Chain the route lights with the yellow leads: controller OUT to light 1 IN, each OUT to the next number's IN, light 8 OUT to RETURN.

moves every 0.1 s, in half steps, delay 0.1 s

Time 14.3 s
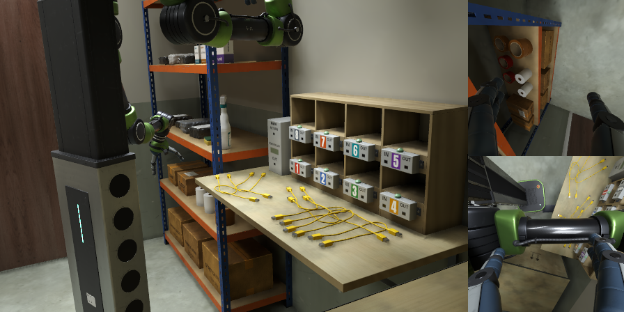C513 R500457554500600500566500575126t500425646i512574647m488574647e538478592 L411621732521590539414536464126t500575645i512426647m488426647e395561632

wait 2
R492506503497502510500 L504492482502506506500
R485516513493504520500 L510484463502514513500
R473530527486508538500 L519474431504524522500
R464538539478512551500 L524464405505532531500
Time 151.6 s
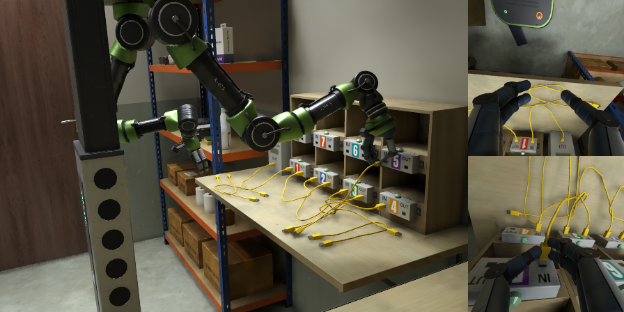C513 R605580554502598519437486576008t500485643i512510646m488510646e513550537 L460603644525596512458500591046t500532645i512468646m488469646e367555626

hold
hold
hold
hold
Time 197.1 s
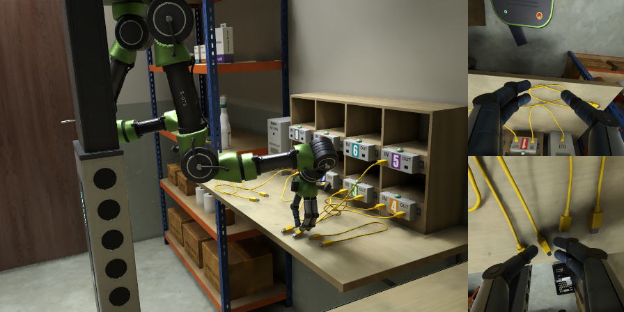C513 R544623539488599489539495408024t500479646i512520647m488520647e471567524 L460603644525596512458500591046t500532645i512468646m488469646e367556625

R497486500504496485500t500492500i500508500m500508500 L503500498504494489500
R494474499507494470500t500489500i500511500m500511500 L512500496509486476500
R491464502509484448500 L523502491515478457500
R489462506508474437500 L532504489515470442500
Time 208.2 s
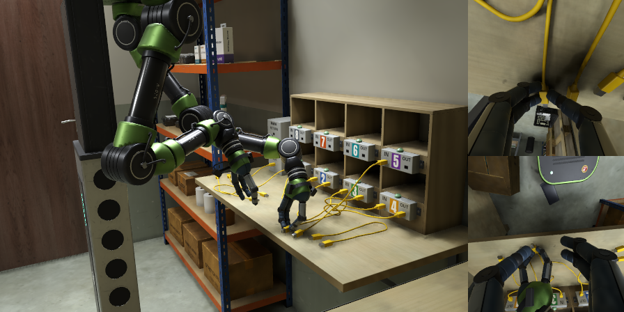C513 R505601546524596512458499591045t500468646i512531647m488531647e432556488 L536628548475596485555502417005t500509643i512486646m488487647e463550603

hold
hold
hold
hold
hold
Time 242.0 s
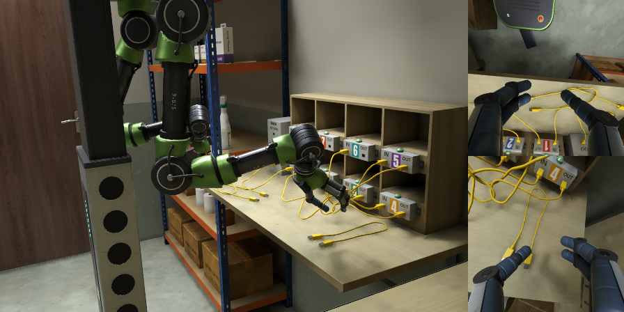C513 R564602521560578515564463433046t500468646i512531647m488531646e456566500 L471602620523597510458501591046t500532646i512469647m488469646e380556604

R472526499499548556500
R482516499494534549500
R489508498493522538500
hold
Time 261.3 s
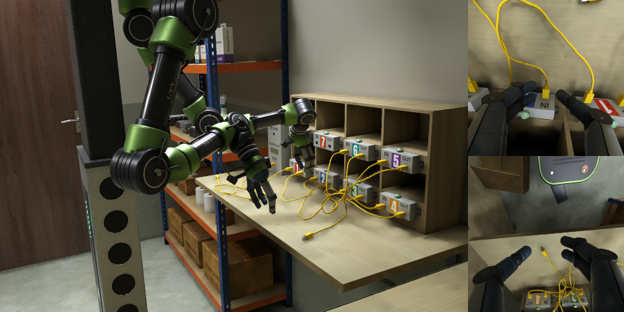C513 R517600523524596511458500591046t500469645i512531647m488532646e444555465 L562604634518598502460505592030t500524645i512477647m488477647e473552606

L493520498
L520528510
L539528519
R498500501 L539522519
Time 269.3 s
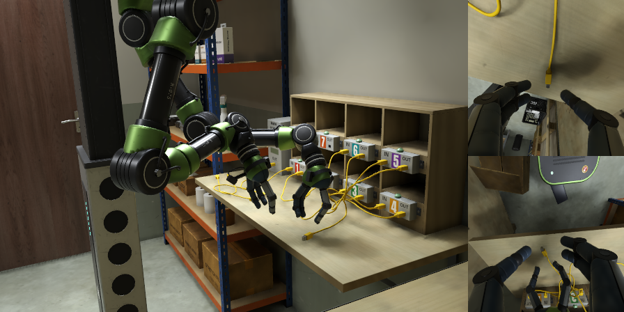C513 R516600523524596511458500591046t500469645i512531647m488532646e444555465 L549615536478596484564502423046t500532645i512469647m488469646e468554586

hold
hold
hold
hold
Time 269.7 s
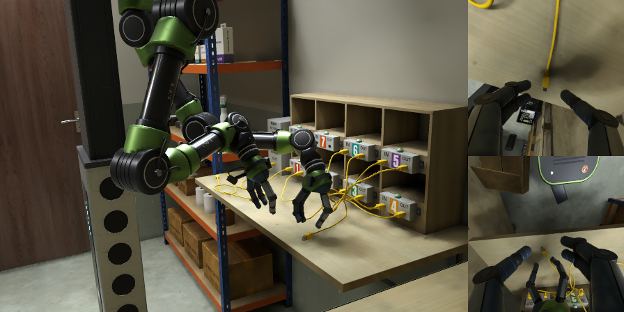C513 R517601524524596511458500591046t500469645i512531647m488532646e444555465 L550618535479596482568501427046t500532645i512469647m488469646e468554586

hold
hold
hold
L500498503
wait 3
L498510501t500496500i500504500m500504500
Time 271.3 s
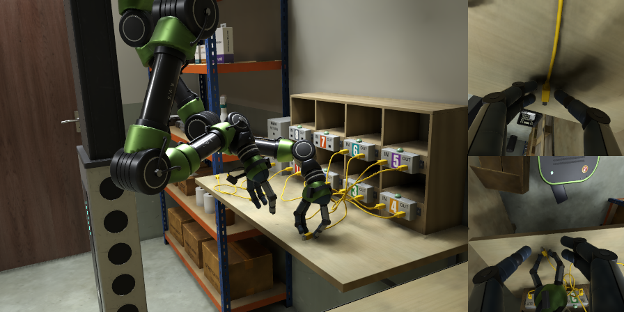C513 R517601523524596511458500591046t500469645i512531647m488532646e444555465 L550627536479596482568501426025t500520645i512479646m488477646e470553585

Lt500495500i500505500m500504500
Lt500495500i500505500m500504500
Lt500495500i500505500m500504500
Lt500495500i500505500m500504500
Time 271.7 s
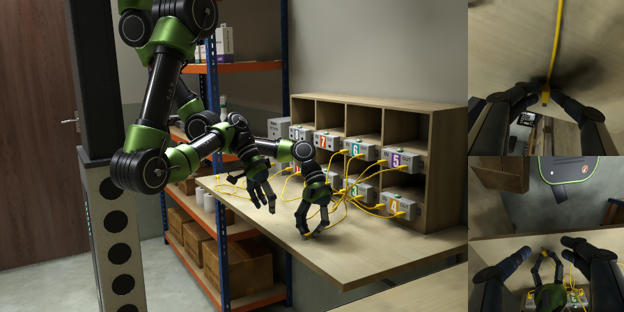C513 R516601524524596511458500591046t500469645i512531647m488532646e444555465 L550627536479596482568501427015t500514645i512483646m488482646e470553585

Lt500495500i500505500m500504500
Lt500495500i500505500m500504500
Lt500501500i500505500m500499500
Lt500489495i500508497m500508497
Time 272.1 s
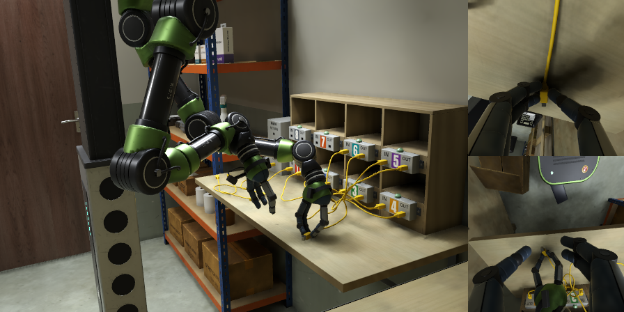C513 R516601524524596511458500591046t500469645i512531647m488532646e444555465 L550627536479596482568501427009t500511646i512485647m488484647e470553585

Lt500478487i500517492m500517492
Lt500470481i500523488m500524489
Li500523489
hold
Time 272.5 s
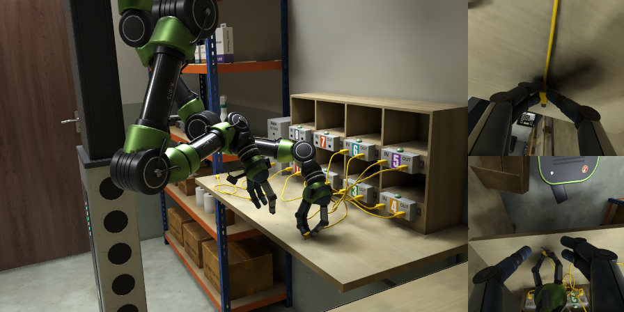C513 R517601523524596511458500591046t500469645i512531647m488532646e444555465 L550628536479596482568501426005t500508644i512487646m488485646e470553585

L498498501
hold
hold
hold
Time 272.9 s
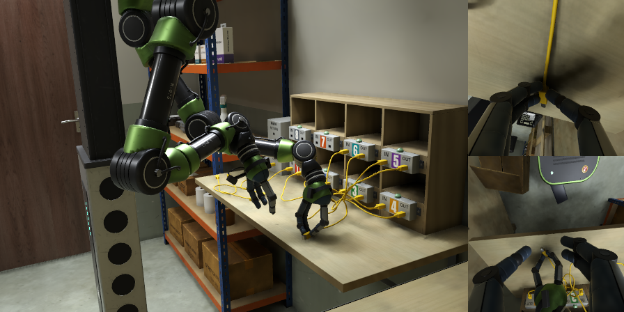C513 R517601523524596511458500591046t500469645i512531647m488532646e444555465 L550627536479596482568501426005t500507643i512487646m488484646e470553585

hold
hold
hold
hold
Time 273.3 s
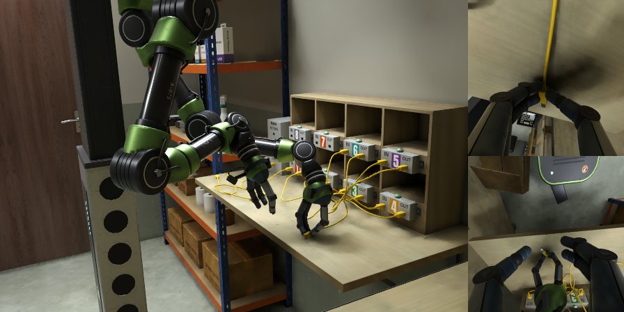C513 R517601523524596511458500591046t500469645i512531647m488532646e444555465 L550627536479596482568501426005t500507643i512487646m488484646e470553585

hold
Lt500475485
Lt500483490i500516492m500518492
Lt500500499i500503498m500505498
Lt500513502i500494500m500496500
Lt500514502i500493501m500495500
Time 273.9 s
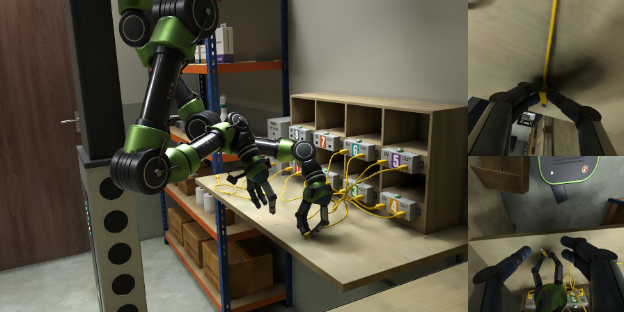C513 R517601523524596511458500591046t500469645i512531647m488532646e444555465 L550627536479596482568501426006t500508643i512486646m488484647e470553585

Lt500514502i500492501m500494500
Lt500506501i500495501m500497500
Lt500501500
hold
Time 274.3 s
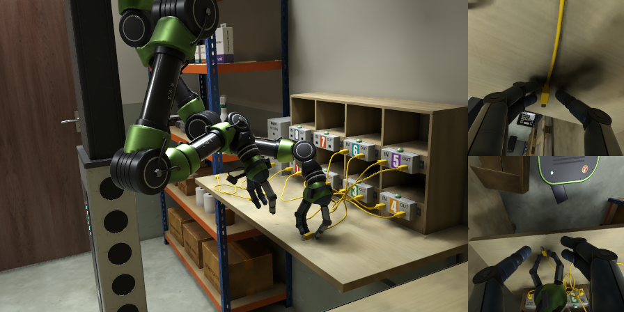C513 R517601523524596511458500591046t500469645i512531647m488532646e444555465 L550627536479596482568501426027t500523646i512480646m488479646e470553585

hold
Lt500499500
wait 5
L493502498
L488504494
L486506495501500502500
Li500498501
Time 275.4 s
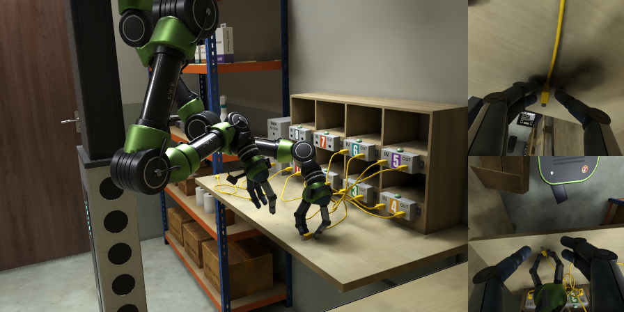C513 R517601524524596511458500591046t500469645i512531647m488532646e444555465 L549628535479596482568501426025t500522645i512480646m488479646e470553585

hold
Li500496502
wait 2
L494504499499500498500t500495500i500502501m500504500
Li500503501
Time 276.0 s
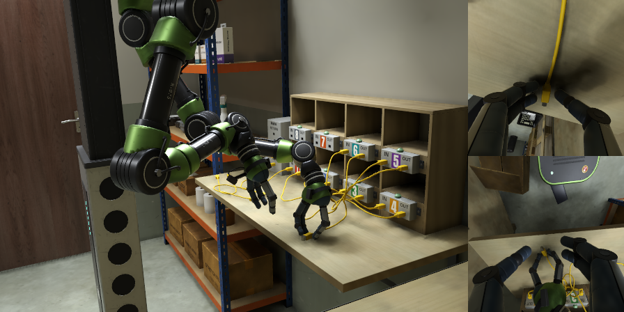C513 R517601524524596511458500591046t500469645i512531647m488532646e444555465 L549628535478596483568502427025t500522645i512481646m488479646e470553585

L494506499t500495500m500504500
L496506498497500500500t500495500i500504501m500504500
Lt500495500m500504500
Lt500495500i500504500m500504500
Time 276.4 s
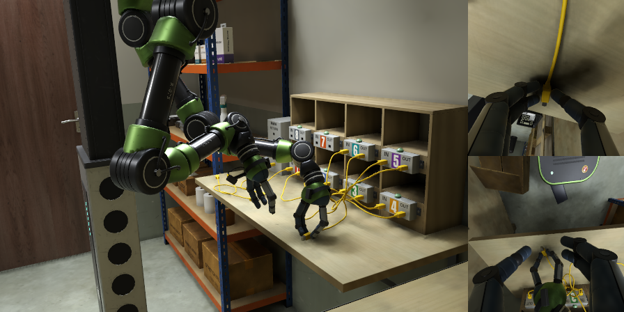C513 R516600524524596511458500591046t500469645i512531647m488532646e444555465 L549628535479596482568501427015t500515645i512482646m488484646e469553585

Lt500495500i500505500m500505500
Lt500501500m500499500
Lt500501500m500499500
hold
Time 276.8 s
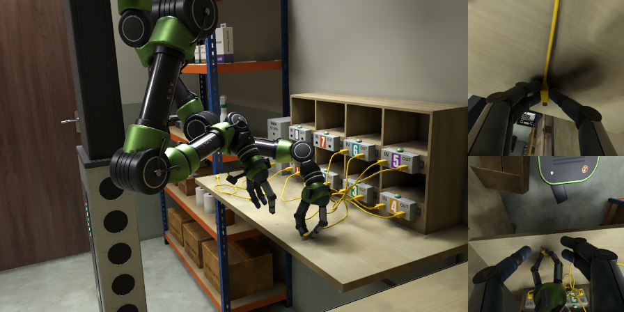C513 R516600524524596511458500591046t500469645i512531647m488532646e444555465 L549628535479596482568501427011t500512646i512483646m488486647e469553585

hold
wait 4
Lt500493497i500504499m500506498
Lt500482491i500513495m500515494
Lt500473484i500521491m500522490
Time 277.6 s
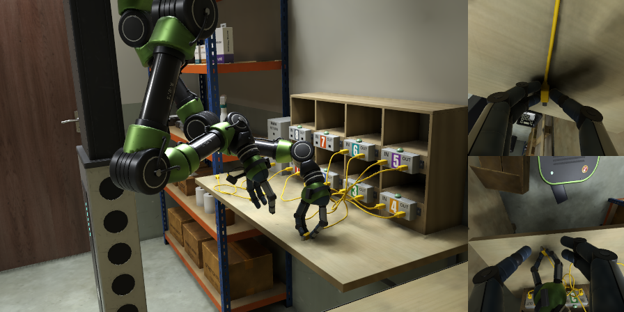C513 R516600524524596511458500591046t500469645i512531647m488532646e444555465 L549628535479596482568501427012t500513646i512484646m488485647e469553585

Lt500473483i500523490m500524488
Lt500475485
L497502500t500475485i500522491m500523489
L494486502
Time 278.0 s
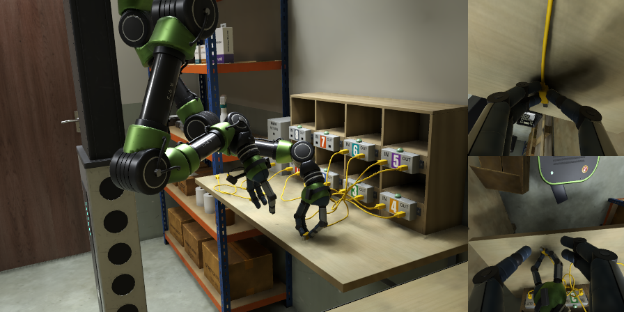C513 R516600524524596511458500591046t500469645i512531647m488532646e444555465 L549628535479596482568501427006t500508643i512485645m488486646e469553585

L488468507499502498500
L471456524498516494500t500477487i500520492m500522490
L452458543497534490500t500482491i500516494m500517493
L436470562497554482500t500481490m500518492
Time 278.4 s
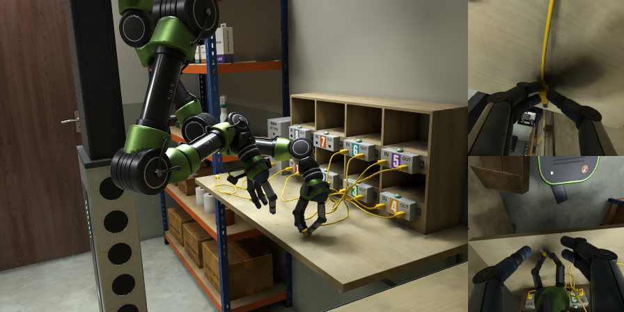C513 R517601523524596511458500591046t500469645i512531647m488532646e444555465 L547624536479596482566500425006t500508643i512485646m488486646e466555586

L429480572497568475500t500478488i500519492m500520491
L426488579497574470500t500476486i500521491m500522490
L428492581501576467500t500475485i500522490m500523489
L427494583503576468500
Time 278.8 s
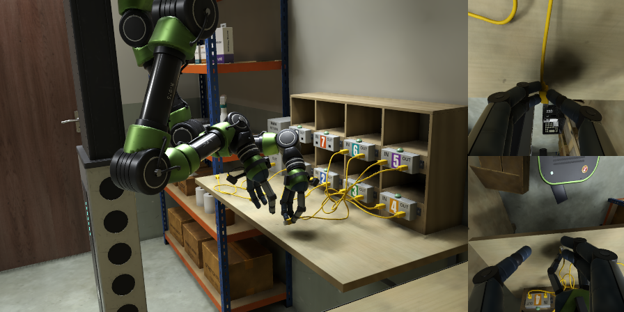C513 R516600524524596511458500591046t500469645i512531647m488532646e444555465 L536620548487598487536492407006t500509643i512485646m488486646e454561593

L427496586509576468500
L428494591514576472500
L433492594519574476500
L445488590532568476500
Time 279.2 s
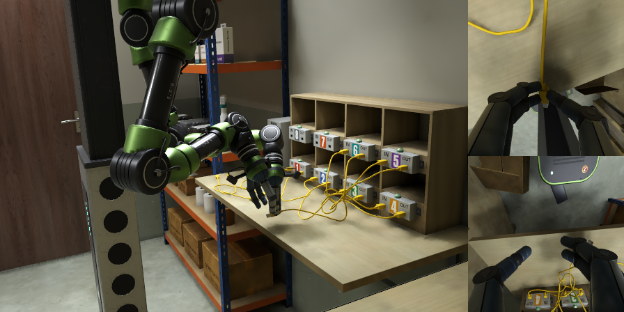C513 R517601524524596511458500591046t500469645i512531647m488532646e444555465 L526619561500600492496492400006t500508643i512485646m488486646e440565598

L454486583544560475500
L464484579554554472500
L470482577559550472500
L474480579560550471500
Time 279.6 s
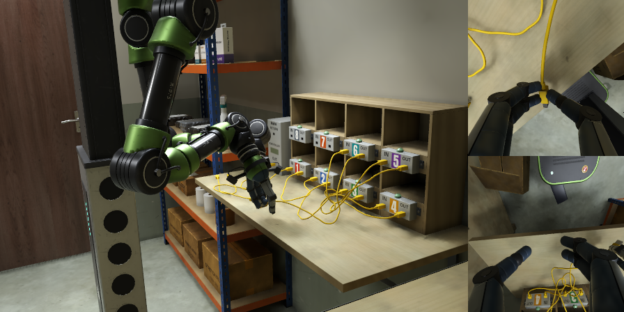C513 R516600524524596511458500591046t500469645i512531647m488532646e444555465 L518617576516598507458513410006t500508643i512485646m488486646e430566600

L478480581559550469500
L480480581555552467500
L484478583552554466500
L492474580548556464500
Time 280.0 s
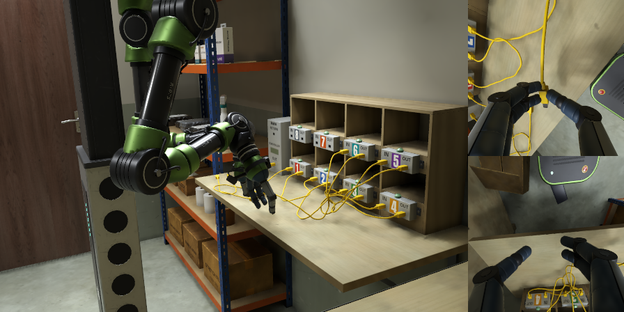C513 R516600524524596511458500591046t500469645i512531647m488532646e444555465 L514613592543584533440553441006t500508643i512485646m488486646e417566602

L502470580546560464500
L516468575540562463500
L529464570534566462500
L543462562526568461500
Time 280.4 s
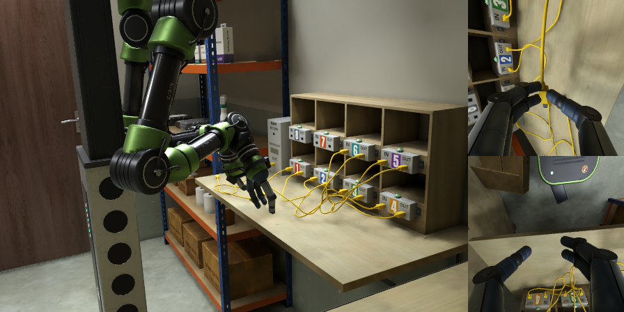C513 R516600524524596511458500591046t500469645i512531647m488532646e444555465 L515608606570563532440577479006t500508643i512485646m488486646e401563604

L555458558520570460500
L563456555513572461500
L569456553506572461500
L570456555499572461500
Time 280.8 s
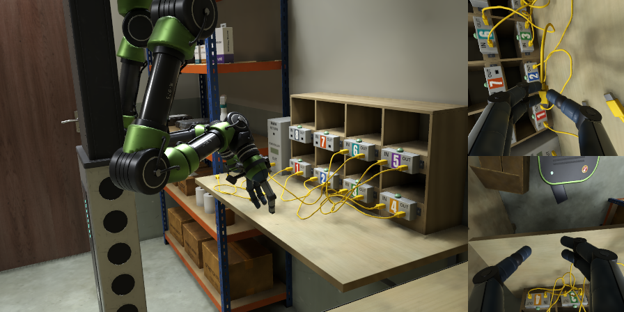C513 R516600524524596511458500591046t500469645i512531647m488532646e444555465 L522602614589545509454588508006t500508643i512485646m488486646e396561596

L572456554493570460500
L570456555486570461500t500479489i500518493m500519492
L572456554482570461500t500483491i500515494m500517493
L576456556476570463500t500480489i500517492m500519491
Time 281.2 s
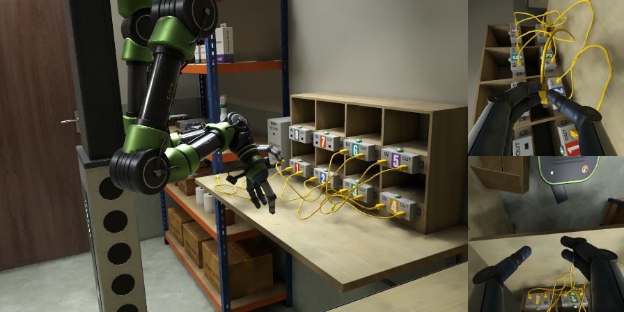C513 R516600523524596511458500591046t500469645i512531647m488532646e444555465 L536594623591521465485597520006t500508643i512485646m488486646e414565594

L582458554475568466500t500481490i500517493m500518492
L586464553477556472500t500480489m500519491
L586472549483540480500t500477487i500520491m500521490
L572480541490522490500t500480489i500518492m500519491
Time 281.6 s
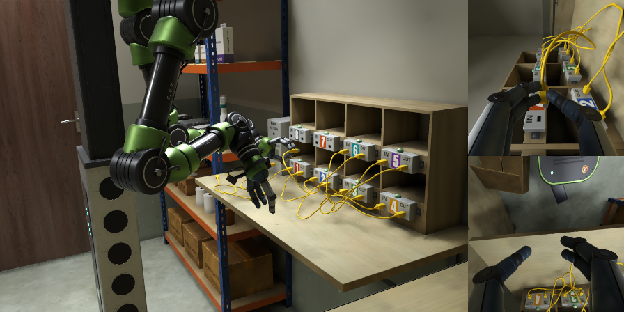C513 R516600524524596511458500591046t500469645i512531647m488532646e444555465 L550586631572496431511599506006t500509643i512485646m488486646e441563614

L556488528t500481490i500516493m500518492
L532492513t500479488i500519492m500520491
Lt500483491i500515494m500517493
hold
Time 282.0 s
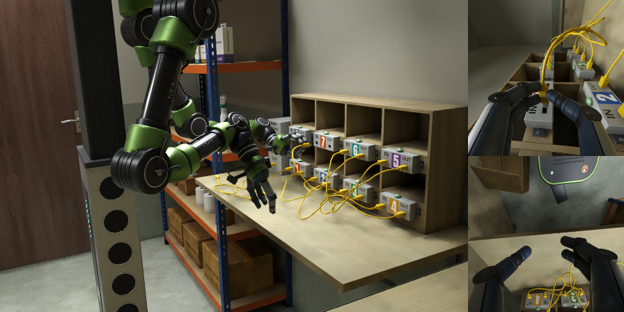C513 R517601524524596511458500591046t500469645i512531647m488532646e444555464 L561584637564489424516599500006t500509643i512485646m488486646e456557626

hold
hold
hold
hold
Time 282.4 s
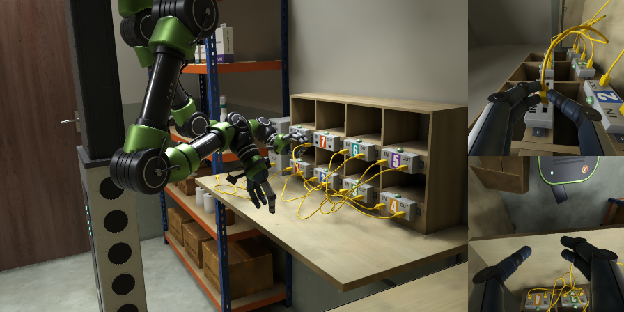C513 R516600524524596511458500591046t500469645i512531647m488532646e444555465 L562583637565490424516599500006t500509643i512485646m488486646e456557626

hold
hold
hold
hold
L498500497
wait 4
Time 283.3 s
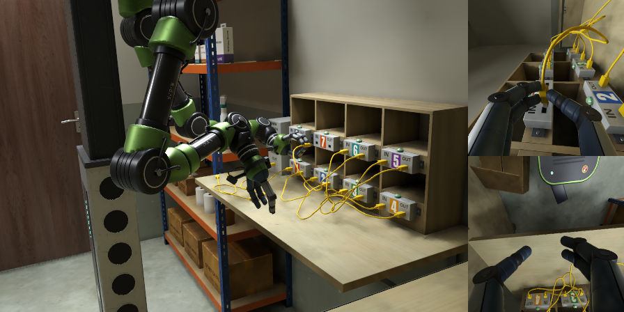C513 R516600524524596511458500591046t500469645i512531647m488532646e444555465 L562584637565490424515599500006t500509643i512485646m488486646e456557626

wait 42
L500498500499500498500
L507496502493504490500
L516496505488506484500
L520496507488506484500
L520496507492504489500
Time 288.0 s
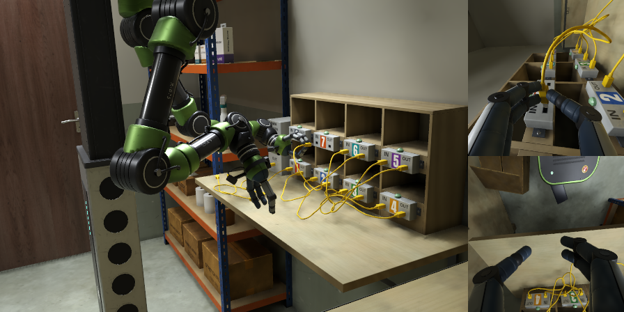C513 R516600524524596511458500591046t500469645i512531647m488532646e444555465 L562583637563487424518598498006t500509643i512485646m488486646e458555628

L518496507
L514498505
L511498504
L508498504
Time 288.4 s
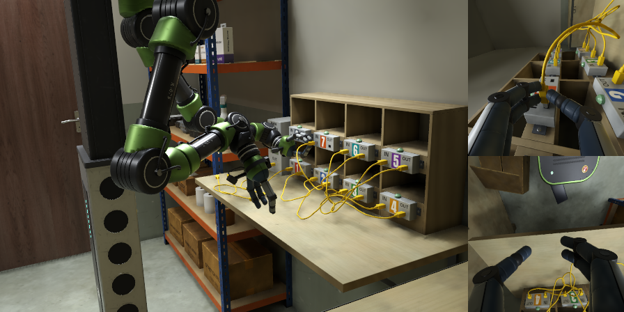C513 R517601524524596511458500591046t500469645i512531647m488532646e444555464 L566583639560479423524597492006t500509643i512485646m488486647e463552631

hold
L504498502t500480489i500518492m500519491
Lt500477487i500520491m500521490
Lt500475485i500522490m500524489
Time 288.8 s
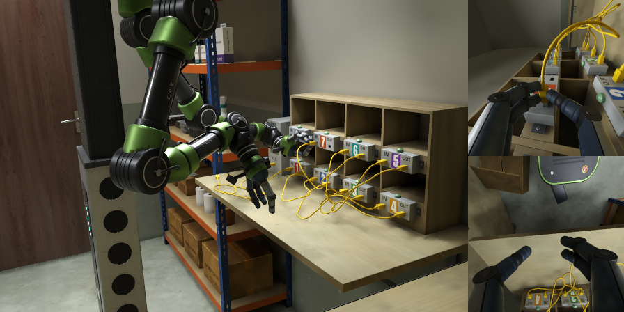C513 R516600524524596511458500591046t500469645i512531647m488532646e444555465 L567583639560479423524597492006t500509643i512485646m488486646e465551632

hold
hold
L504498502
L508498504
L512498506
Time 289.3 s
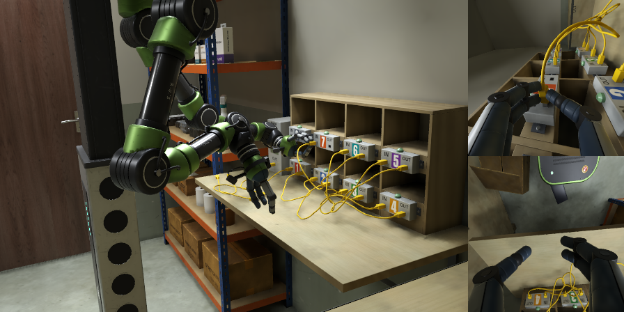C513 R516600524524596511458500591046t500469645i512531647m488532646e444555465 L567583639560479423524597492006t500508643i512485646m488486647e465550633

L512498506
L515496507
L518496507
L518498507
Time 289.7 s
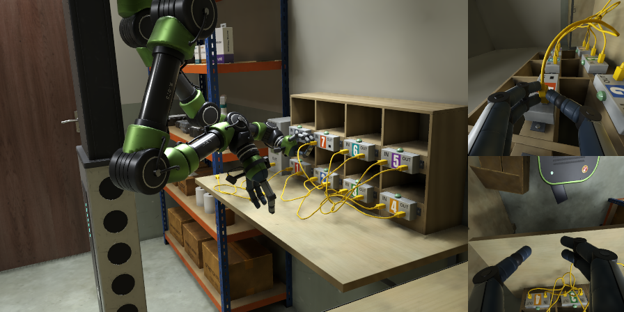C513 R516600524524596511458500591046t500469645i512531647m488532646e444555465 L568583640560479423524597492006t500508643i512485646m488486647e467549634

hold
hold
hold
L501496502t500476486m500523489
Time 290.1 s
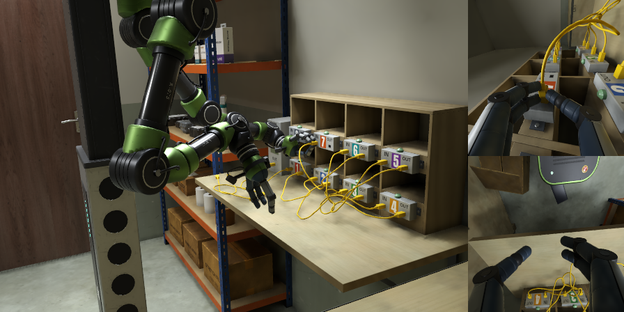C513 R516600524524596511458500591046t500469645i512531647m488532646e444555465 L569583640560479423524597492005t500508643i512485646m488486647e468548635

L493496498t500486492i500514494m500514493
Lt500507500i500497499m500497498
L493498498t500522503i500485501m500484500
L492498499t500524503i500483501m500482501
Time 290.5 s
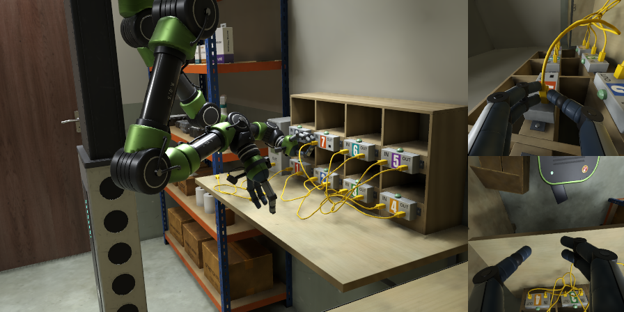C513 R517601524524596511458500591046t500469645i512531647m488532646e444555465 L569583640560479423524597493010t500511643i512484645m488484646e467549634

L489498498t500519502i500485501m500485501
L484500505t500507500i500494500m500494500
L478500514i500499500
L472498523
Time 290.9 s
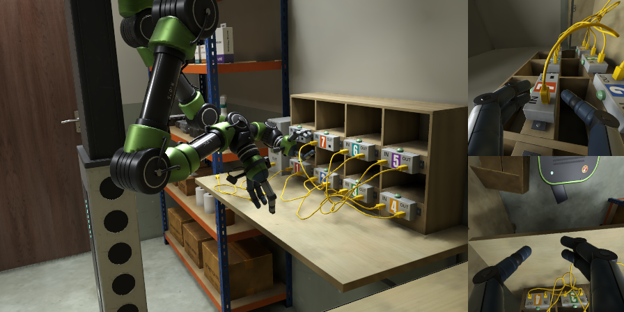C513 R516600524524596511458500591046t500469645i512531647m488532646e444555464 L567583640561479423524597493047t500533645i512468646m488469647e466550633

L466492525
L464478519
L464462512
L463448500503500500500
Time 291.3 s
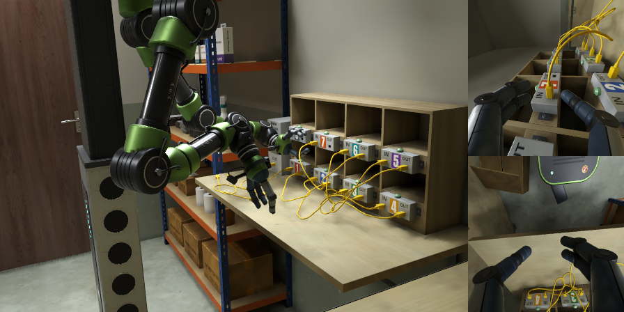C513 R517601524524596511458500591046t500469645i512531647m488532646e444555465 L562581644561479423524597493047t500532645i512469646m488469647e462551634

L460444492505496504500
L442452498518484511500
L422462513531470522500
L408484533544458532500
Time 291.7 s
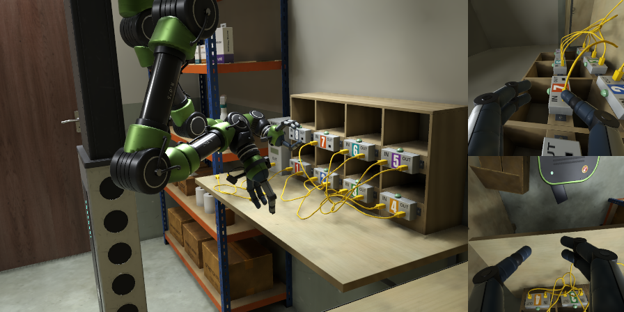C513 R517601524524596511458500591046t500469645i512531647m488532646e444555464 L554573645565487425520598500047t500532645i512469646m488469647e454557628

L407504549552448541500
L409524559554444547500
L415534563554442552500
L417538563551442556500
